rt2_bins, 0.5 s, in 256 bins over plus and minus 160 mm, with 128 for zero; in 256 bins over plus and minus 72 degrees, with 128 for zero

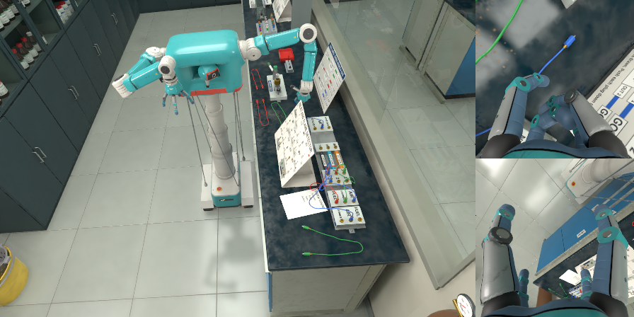R 401 -120 1290, 0 0 -100, 0 100 0, 126, tips 0 -73 123, 72 0 123, 0 72 123, -72 0 123. L 32 586 944, -46 1 -89, -88 -12 46, 0, tips 0 -17 96, 20 0 124, 0 17 68, -20 0 123. Base. Camera 1650 225 2226, -67 -4 -74, 3 100 -8

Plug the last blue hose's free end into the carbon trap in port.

0 128 128 128 128 128 128 0 128 128 128 128 128 128 128 128 128 128 128 128 75 116 97 119 155 127 255 128 128 128 128 128 128 128 128 128 128 128 128 128 128 128
